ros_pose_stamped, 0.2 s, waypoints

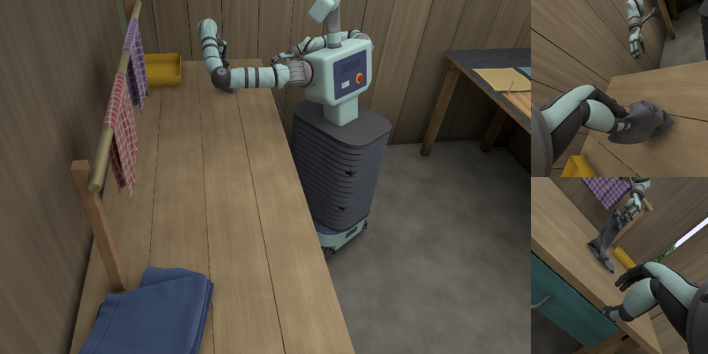R 473 -33 863, 23 36 -91, 50 76 42, 40, tips 13 13 104, 18 66 105, 4 66 105. L 534 291 990, 0 0 -100, -34 94 0, 1, tips 11 -30 106, 18 -43 106, 4 -44 106. Base. Camera -1019 1435 1893, 55 -52 -66, -66 -75 4
right_pose: {position: {x: 0.4733, y: -0.0334, z: 0.8629}, orientation: {x: 0.278, y: 0.936, z: 0.208, w: 0.058}}
right_gripper: {position: 0.0402}
right_thumb: {thumb_x: 0.0131, thumb_y: 0.0130, thumb_z: 0.1042}
right_index: {index_x: 0.0175, index_y: 0.0658, index_z: 0.1052}
right_middle: {middle_x: 0.0035, middle_y: 0.0658, middle_z: 0.1055}
left_pose: {position: {x: 0.5336, y: 0.2909, z: 0.9901}, orientation: {x: 0.173, y: -0.985, z: 0.000, w: 0.002}}
left_gripper: {position: 0.0013}
left_thumb: {thumb_x: 0.0114, thumb_y: -0.0299, thumb_z: 0.1056}
left_index: {index_x: 0.0181, index_y: -0.0433, index_z: 0.1058}
left_middle: {middle_x: 0.0043, middle_y: -0.0443, middle_z: 0.1060}
base: {forward: 0.0000, left: 0.0000, turn_left: 0.000}

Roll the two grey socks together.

right_gripper: {position: 0.0407}
right_thumb: {thumb_x: 0.0131, thumb_y: 0.0120, thumb_z: 0.1046}
right_index: {index_x: 0.0176, index_y: 0.0661, index_z: 0.1051}
right_middle: {middle_x: 0.0035, middle_y: 0.0657, middle_z: 0.1055}
left_pose: {position: {x: 0.5191, y: 0.3083, z: 0.9770}, orientation: {x: 0.186, y: -0.983, z: 0.000, w: 0.003}}
left_gripper: {position: 0.0000}
left_thumb: {thumb_x: 0.0188, thumb_y: -0.0718, thumb_z: 0.0807}
left_index: {index_x: 0.0147, index_y: -0.0166, index_z: 0.0900}
left_middle: {middle_x: 0.0044, middle_y: -0.0292, middle_z: 0.0972}
